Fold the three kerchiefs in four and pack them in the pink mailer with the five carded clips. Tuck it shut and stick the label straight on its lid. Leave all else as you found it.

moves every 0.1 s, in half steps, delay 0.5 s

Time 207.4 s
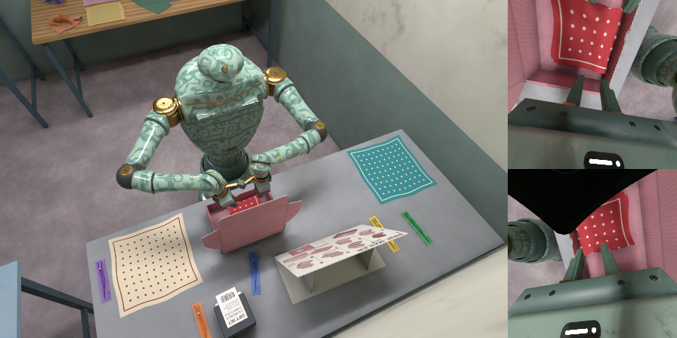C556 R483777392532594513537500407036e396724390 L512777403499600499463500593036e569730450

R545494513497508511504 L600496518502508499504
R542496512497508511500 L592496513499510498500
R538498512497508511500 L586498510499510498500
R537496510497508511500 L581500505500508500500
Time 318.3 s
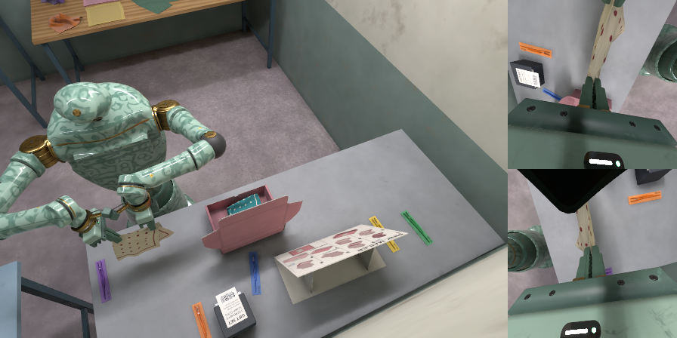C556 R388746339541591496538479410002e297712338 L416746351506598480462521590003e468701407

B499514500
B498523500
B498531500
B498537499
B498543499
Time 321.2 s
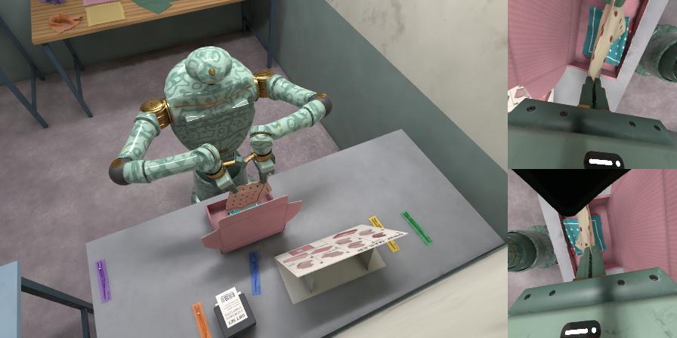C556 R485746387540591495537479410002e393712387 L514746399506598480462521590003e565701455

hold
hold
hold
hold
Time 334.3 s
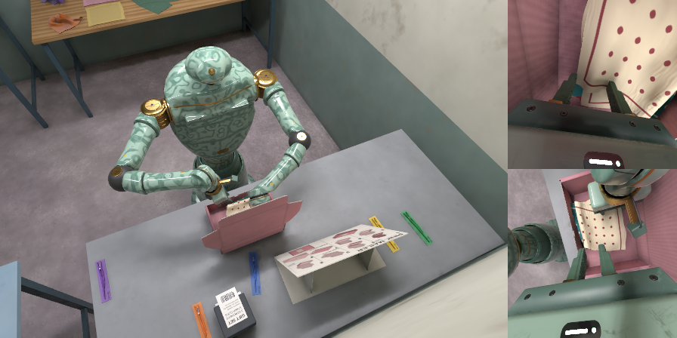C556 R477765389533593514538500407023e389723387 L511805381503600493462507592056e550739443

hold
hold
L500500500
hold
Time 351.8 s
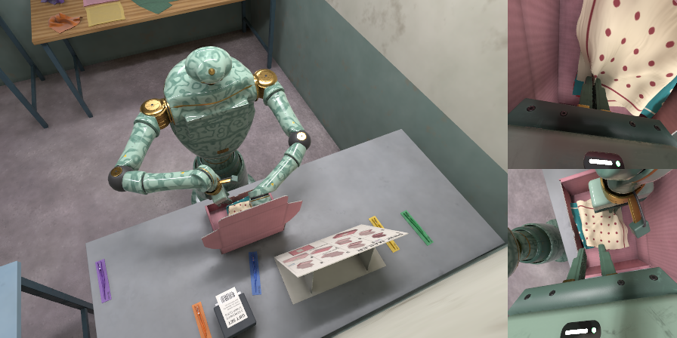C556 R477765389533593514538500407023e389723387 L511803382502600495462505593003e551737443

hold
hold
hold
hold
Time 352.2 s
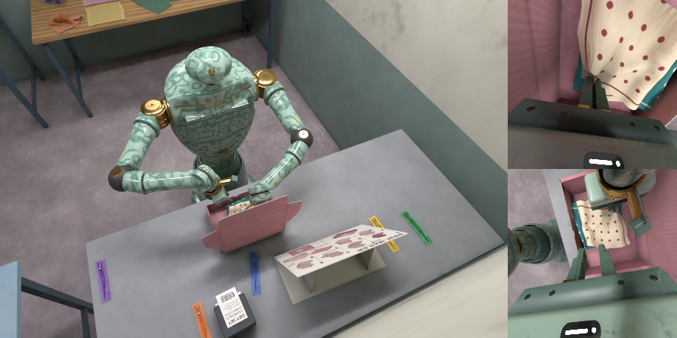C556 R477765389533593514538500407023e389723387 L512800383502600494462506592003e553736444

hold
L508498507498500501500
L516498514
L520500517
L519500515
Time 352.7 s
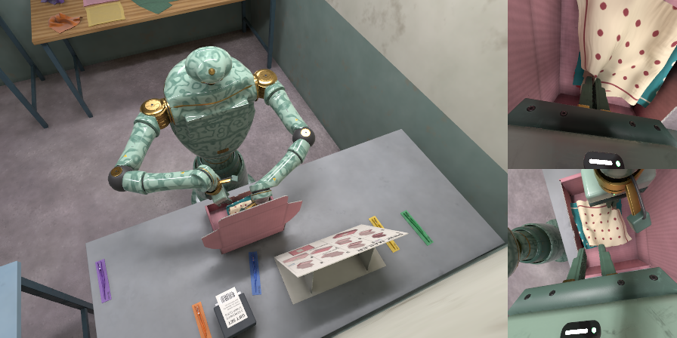C556 R477765389533593514538500407023e389723387 L513799384503600494462507592003e554735444

L515500512
L514502511
L514508511
L513512511
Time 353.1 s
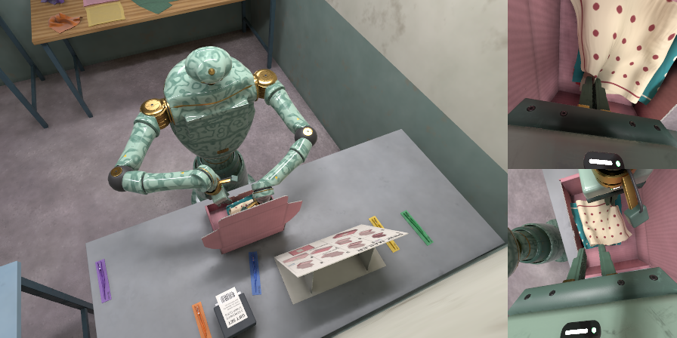C556 R477765389533593514538500407023e389723387 L515799386503600493462507592003e556735446

L509510509
L505506506500500500510
L503504501
L500502500500500500511
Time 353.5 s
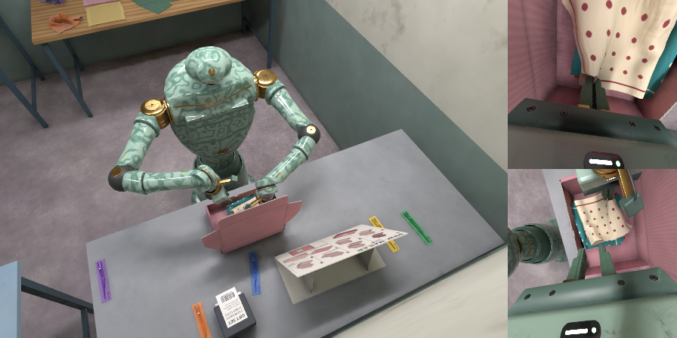C556 R477765389533593514538500407023e389723387 L519800388503600493462507592003e561735449

L500500500
L500498500500500500510
L501498497
L502498495500500500511
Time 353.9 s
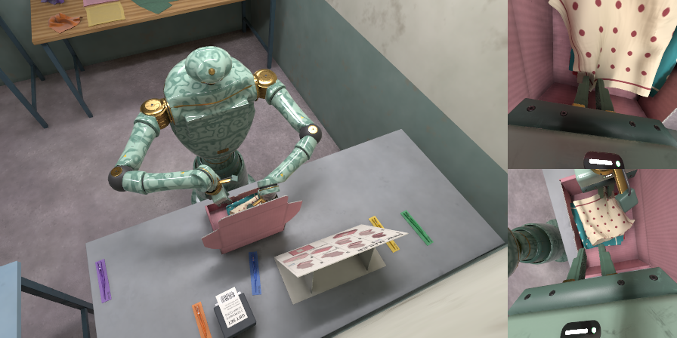C556 R477765389533593514538500407023e389723387 L520801390503600493462507592013e562736450

L502498495
L502498495
hold
hold
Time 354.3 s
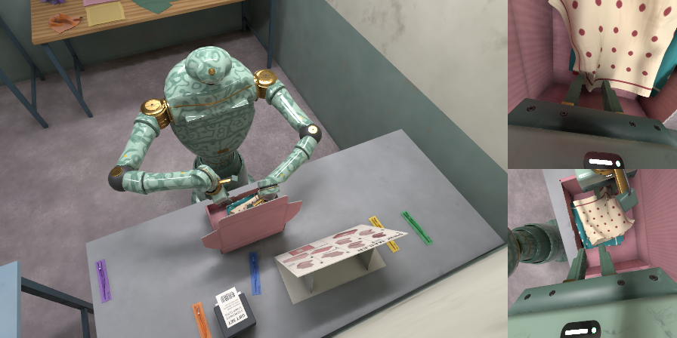C556 R477765389533593514538500407023e389723387 L520801389503600493462507592034e562736450

hold
L500488500
L498476501
L498468501497500499500
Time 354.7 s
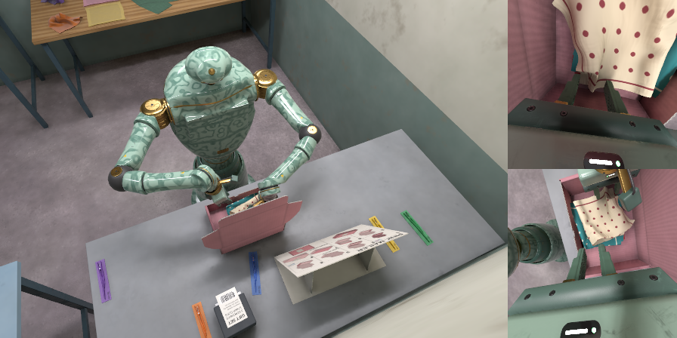C556 R477765389533593514538500407023e389723387 L520801388503600493462507592045e561736449

L497464504
L496460505
L494456505
L492452511502500499500
L488446515504500500500
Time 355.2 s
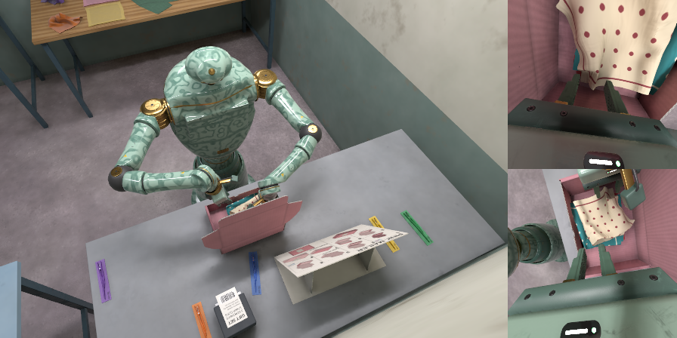C556 R477765389533593514538500407023e389723387 L520798388503600493462507592045e561735449

L483440520505500502500
L479434524505500502500
L477430530505500502500
L477432530
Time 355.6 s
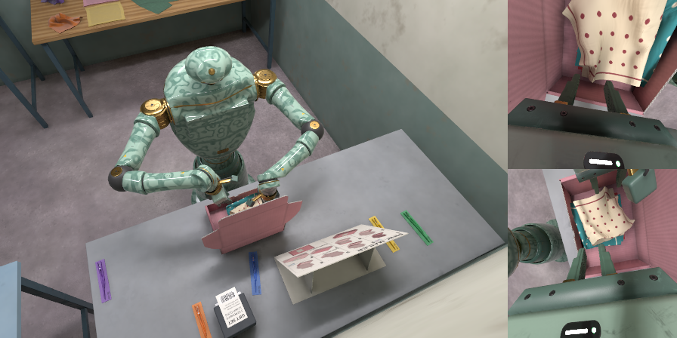C556 R477765389533593514538500407023e389723387 L519788389503600492462508592045e563728449

L483456520503500501500
L493482508
hold
hold
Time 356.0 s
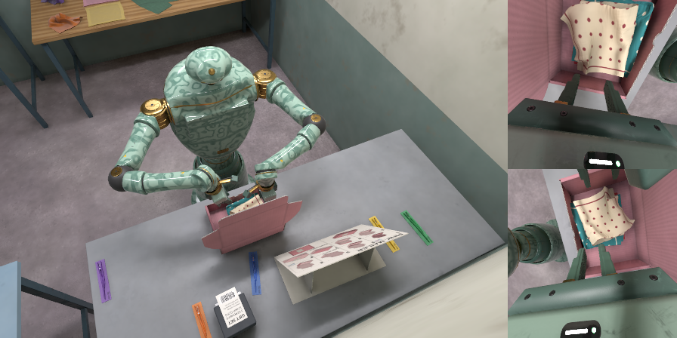C556 R477765389533593514538500407023e389723387 L515775394502600495462505592045e563719449

R499506498495488503503 L519494510501488502500
R501512497489476506500 L536486522503476501500
R503514496488472506500 L546482528503470501500
R502514495488472506500 L543484527503470501500
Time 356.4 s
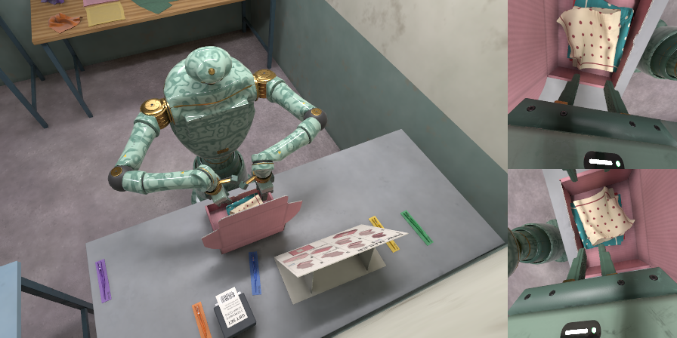C556 R477765389533593514538500407023e389723387 L513769397502600496462504592045e563714450

R502516495488470506500 L542486525503470501500
R502514495488470506504 L541488524503470501500
R504514495488472506500 L541492522503470501500
R503514494488472506500 L541494522503470501500
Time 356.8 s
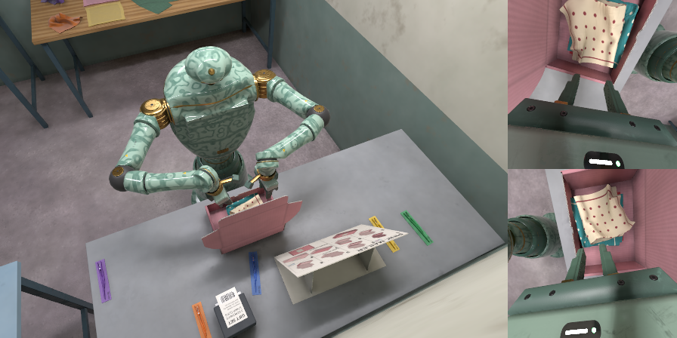C556 R478767388529595513550496413026e391721386 L519767400501600498450503586045e567712454

R503514494489470506500 L541496519501470502500
R504514495492470506503 L540498517500468500500
R504514495494470505500 L540500516500468500500
R506516495494468505500 L538500517500468500500
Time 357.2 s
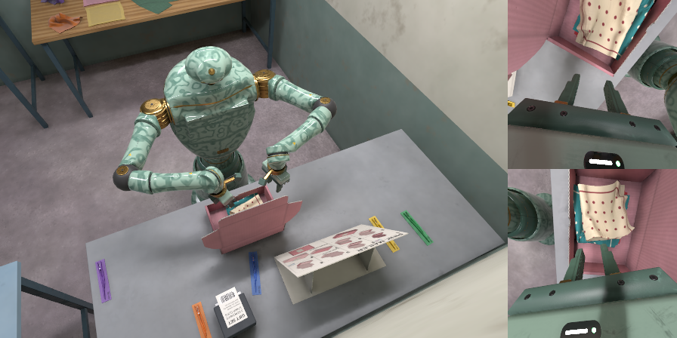C556 R478770387522597509567492426030e395719386 L527764405501600499432501573045e573709461

R506514495493468504500 L538500517502470499500
R507514496493470504503 L538500517502470499500
R508514494493470504500 L537498515500468500500
R508514494494470505500 L537500515500468500500
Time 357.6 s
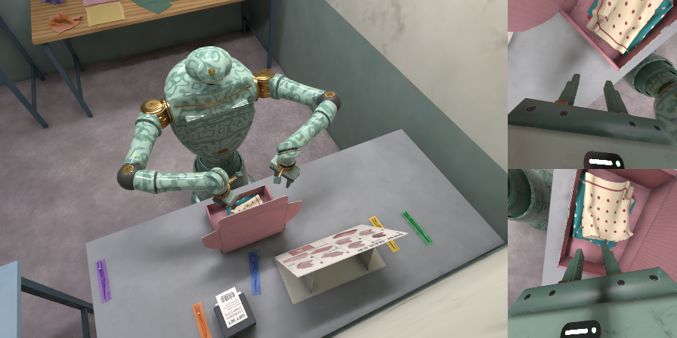C556 R479773386516598508580491441033e398718386 L535764408500600500419500558045e577708466

R509514495494470505500 L535500516500470500500
R507516496494470505503 L532500515500470500500
R507516496493468504500 L531498513500468500500
R507516496493468504500 L531498511500468500500
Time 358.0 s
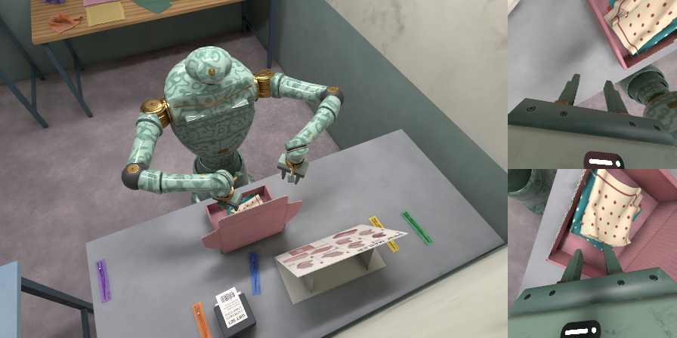C556 R480776385512599506592492461036e402717386 L543764412500600500408500539045e581707472

R507518496495470503500 L531500511500468500500
R507518496497472504500 L530500514502470499500
R508520498497472504500 L530498514502468499500
R508520498497472504503 L529500512500468500500
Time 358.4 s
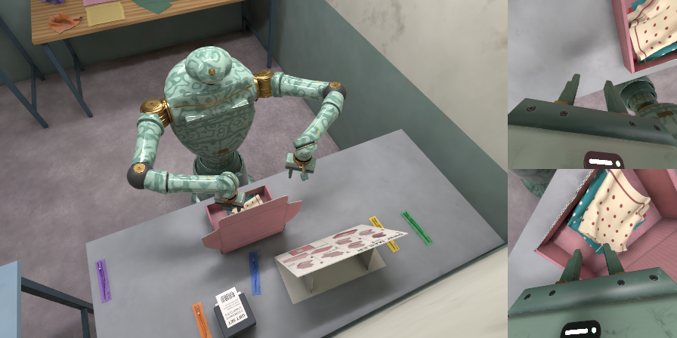C556 R482780384507600504598494483039e407716386 L550764415500600500401500517045e584706478

R506522499497472504500 L528500510500468500500
R506522499497472504500 L523498510500470500500
R504524500498474501500 L517498507500470500500
R504524500498478501500 L509500504499474498500
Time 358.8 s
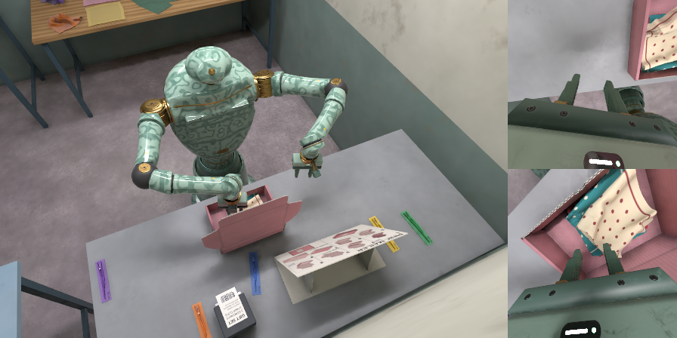C556 R484784383503600502600497508039e412717386 L557764418500600500400500491045e586705484

R502528499498484501500 L504500503499484498500
R502528499498492501500
R503532501500496500500
R503534501500496500500
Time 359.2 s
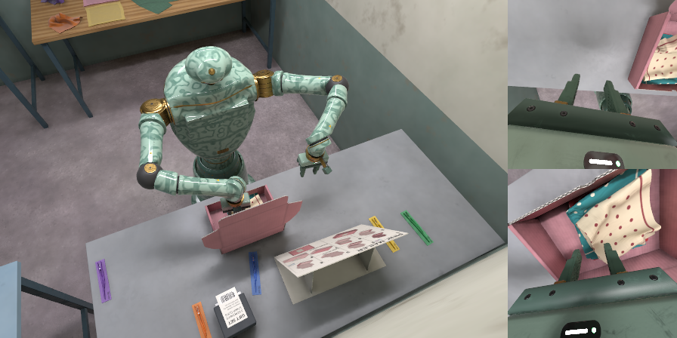C556 R485789382501600501596499528042e415718387 L562764420499600500405499469045e587705487

R502536499500496500500
R500534500500496500500
R501520502
R500506500
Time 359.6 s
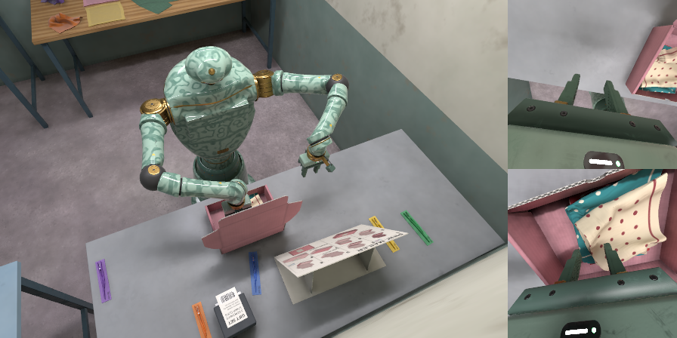C556 R486794382500600500594500535042e417720387 L563764420500600499408500462045e587705488

hold
R498500501
R498500501500500500490
R497500499
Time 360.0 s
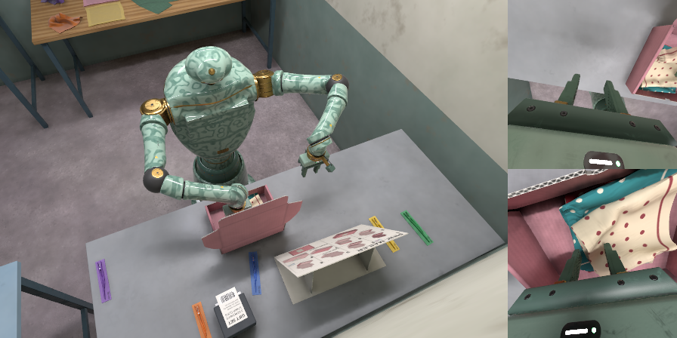C556 R486801382500600500593500538042e418724387 L563764420500600499408500462045e587704488

R496500497500500500482
R495500498
R496502500500500500491
R497500499
R497500499
R497500499500500500495
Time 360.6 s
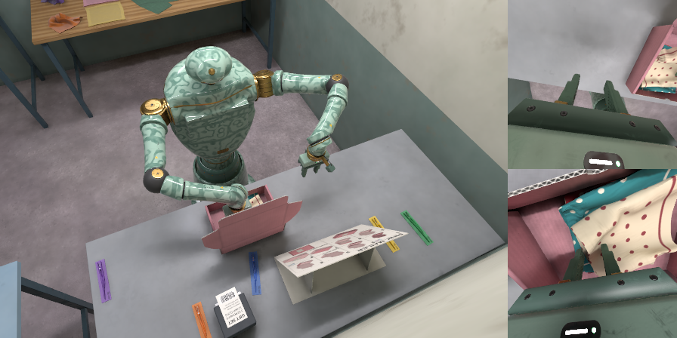C556 R486802382500600500593500538023e418725387 L563764420500600499407500462045e587704488

hold
R500500500500500500497
hold
R500498500500500500507
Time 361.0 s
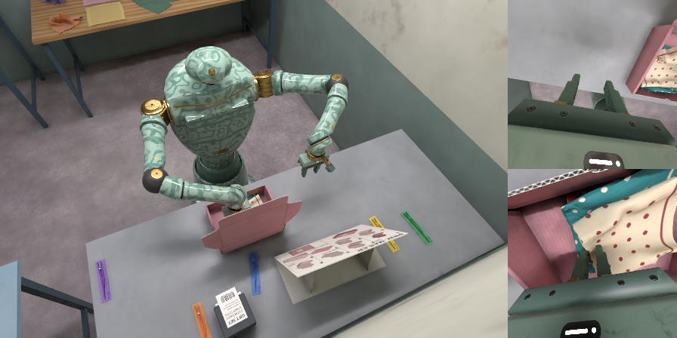C556 R485802382500600500593500538014e417725387 L563764420500600499407500462045e587705488

hold
hold
hold
R498500501500500500492
